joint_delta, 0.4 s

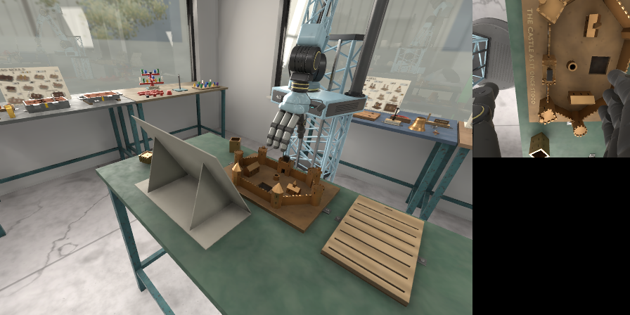R joints -62 18 -24 143 18 19 7, 371 250 171, 5 1 -100, 96 26 5, 152, tips 0 -90 177, 30 88 178, 0 89 178, -30 88 178. Torso joints 608. Base. Camera 948 794 483, -46 -75 -47, -86 51 3

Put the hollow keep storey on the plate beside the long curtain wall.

R557486468505518523331474t500515500i500483500m500483500r500483500 B500500500
